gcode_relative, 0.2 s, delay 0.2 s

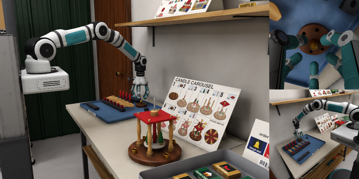R 707 266 74, 0 0 -100, 94 -35 0, 46, tips 0 -31 147, 30 -10 146, 18 25 147, -18 25 146, -30 -10 146. Base. Camera -14 -1262 506, 39 89 -22, 91 -41 -2

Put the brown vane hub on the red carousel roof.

G91 G1 X0.3 Y0.0 Z-5.0 A-0.1 B-0.2 C0.0 S44.6
M100 (thumb) 0.0 1.5 0.0
M100 (index) -1.6 0.7 0.0
M100 (middle) -1.0 -1.4 0.0
M100 (ring) 1.0 -1.5 0.0
M100 (little) 1.6 0.6 0.0
